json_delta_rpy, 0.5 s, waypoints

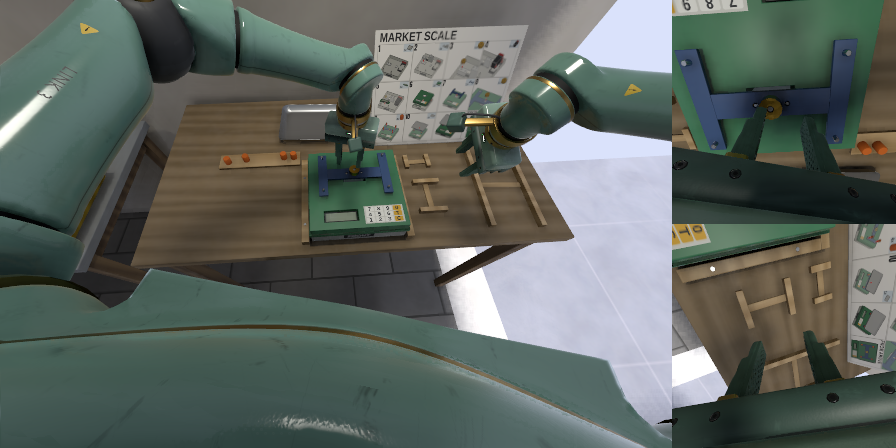R 515 -204 189, 34 3 -94, 91 26 33, 44. L 524 53 126, -1 1 -100, 3 100 1, 40. Base. Camera 122 11 570, 44 8 -90, 19 -98 0

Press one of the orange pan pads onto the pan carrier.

{"right": {"position": {"x": 0.1, "y": 0.2, "z": -0.1}}, "left": {"position": {"x": 15.3, "y": 65.0, "z": 2.2}, "rotation": {"roll": -0.2, "pitch": 9.5, "yaw": 31.0}}}
